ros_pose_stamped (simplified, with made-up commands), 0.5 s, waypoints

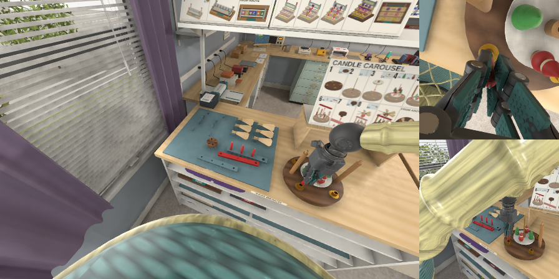R 560 -229 123, 1 1 -100, 13 -99 0, 7. Camera 124 30 660, 64 26 -72, 38 -93 0
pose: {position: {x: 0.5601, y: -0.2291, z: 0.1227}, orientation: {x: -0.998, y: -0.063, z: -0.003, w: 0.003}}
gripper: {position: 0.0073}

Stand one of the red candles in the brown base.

pose: {position: {x: 0.5609, y: -0.2286, z: 0.1127}, orientation: {x: -0.998, y: -0.064, z: -0.002, w: 0.003}}
gripper: {position: 0.0000}
